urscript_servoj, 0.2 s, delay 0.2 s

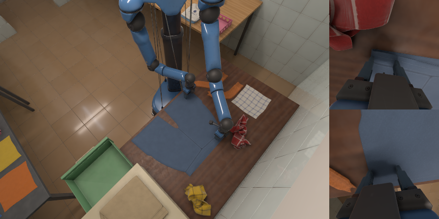R joints -56 4 98 0 -102 14, 293 100 14, 1 0 -100, 67 -74 0, 66. L joints 7 40 43 0 -82 35, 651 282 15, 1 0 -100, 67 -75 0, 56. Torso joints 682. Base. Camera 986 -28 1232, -43 -6 -90, 4 100 -8
servoj([-0.9783, 0.0685, 1.7147, -0.0044, -1.7784, 0.2443]) # right
rq_move(76) # right
servoj([0.1145, 0.7043, 0.7439, -0.0021, -1.4392, 0.6147]) # left
rq_move(103) # left
set_torso([0.682])
set_base([0.000, 0.000, 0.0000])

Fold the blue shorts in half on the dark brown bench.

servoj([-0.9567, 0.0667, 1.7111, 0.0027, -1.7760, 0.2241]) # right
rq_move(130) # right
servoj([0.1051, 0.7372, 0.6699, -0.0052, -1.4048, 0.6248]) # left
rq_move(140) # left
set_base([0.000, 0.000, 0.0001])
